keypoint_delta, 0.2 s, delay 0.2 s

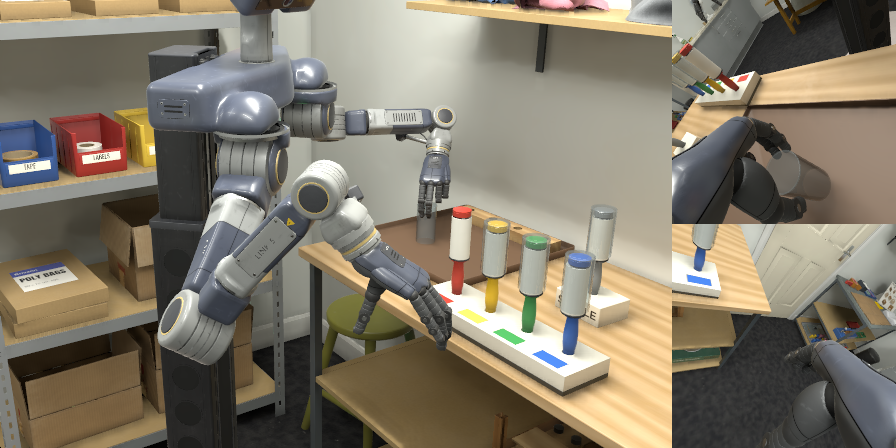R 95 514 978, 0 100 0, 98 0 -19, 96, tips 15 -12 123, 21 106 124, 4 106 125, -13 107 122, -28 104 102. L 240 637 1883, 0 100 0, 22 0 97, 55, tips 15 -11 125, 24 -80 125, 6 -81 126, -10 -40 66, -21 -39 60. Base. Camera 731, 0 34 94, 100 -1 0

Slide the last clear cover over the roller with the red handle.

R500500500500500500500500500 L500514500495499478505499524t500493500i500509500m500508499r500500500l500500500 B500500500
